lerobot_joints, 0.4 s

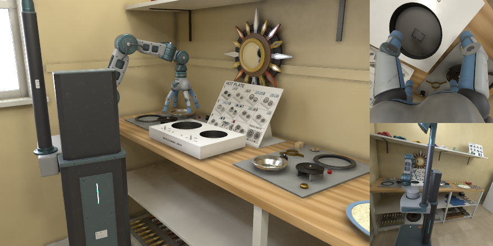R joints 53 39 17 95 0 68 -92, 151 -522 147, 0 0 -100, 100 2 0, 160, tips 0 -93 158, 93 0 158, 0 93 158, -93 0 158. Torso joints 588. Base. Camera -1431 167 505, 88 -39 -25, -41 -91 -2
{"j1.pos": 52.7, "j2.pos": 38.7, "j3.pos": 16.8, "j4.pos": 94.8, "j5.pos": 0.0, "j6.pos": 68.3, "j7.pos": -92.4, "grip.pos": 100, "thumb_x.pos": 0.0, "thumb_y.pos": -93.3, "thumb_z.pos": 157.5, "index_x.pos": 93.1, "index_y.pos": 0.0, "index_z.pos": 157.6, "middle_x.pos": 0.0, "middle_y.pos": 93.2, "middle_z.pos": 157.6, "ring_x.pos": -93.2, "ring_y.pos": 0.0, "ring_z.pos": 157.6, "t1.pos": 587.7, "forward.pos": 0.0, "left.pos": 0.0, "turn_left.pos": 0.0}

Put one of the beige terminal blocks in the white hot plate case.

{"j1.pos": 52.5, "j2.pos": 38.6, "j3.pos": 16.8, "j4.pos": 94.8, "j5.pos": 0.2, "j6.pos": 68.3, "j7.pos": -92.3, "grip.pos": 100, "thumb_x.pos": 0.0, "thumb_y.pos": -93.3, "thumb_z.pos": 157.6, "index_x.pos": 93.1, "index_y.pos": 0.0, "index_z.pos": 157.6, "middle_x.pos": 0.0, "middle_y.pos": 93.1, "middle_z.pos": 157.6, "ring_x.pos": -93.1, "ring_y.pos": 0.0, "ring_z.pos": 157.6, "t1.pos": 587.7, "forward.pos": 115.8, "left.pos": 3.8, "turn_left.pos": 4.1}
